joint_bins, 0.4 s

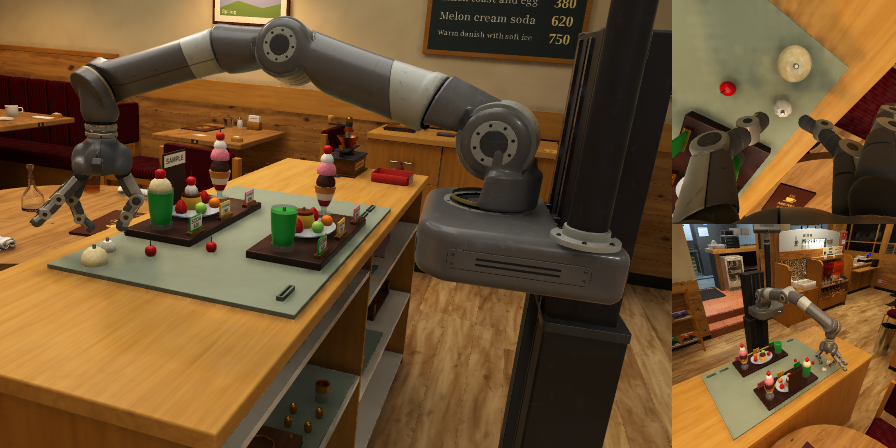R joints 10 68 14 41 -38 85 -50, 815 -66 75, 0 0 -100, 91 42 0, 40, tips 0 -33 176, 30 122 159, 0 31 178, -30 125 157. Torso joints 784. Base. Camera 127 943 444, 19 -94 -29, -97 -21 7

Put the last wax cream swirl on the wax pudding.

128 136 128 127 130 120 131 67 128 128 128 128 128 128 128 128 128 128 128 128 128 128 128 128
